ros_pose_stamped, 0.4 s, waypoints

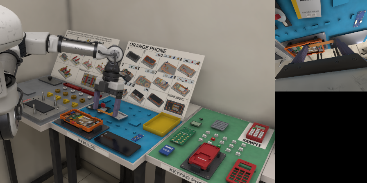R 659 3 78, -26 0 -96, -1 -100 1, 94. Base. Camera -25 -634 550, 75 53 -39, 59 -81 3
pose: {position: {x: 0.6592, y: 0.0032, z: 0.0779}, orientation: {x: 0.991, y: -0.003, z: -0.133, w: 0.003}}
gripper: {position: 0.0937}
base: {forward: 0.0000, left: 0.0000, turn_left: 0.000}

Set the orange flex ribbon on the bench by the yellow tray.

pose: {position: {x: 0.7154, y: -0.0774, z: 0.0719}, orientation: {x: 0.992, y: -0.003, z: -0.130, w: 0.004}}
gripper: {position: 0.0844}
base: {forward: -0.0001, left: 0.0000, turn_left: 0.000}
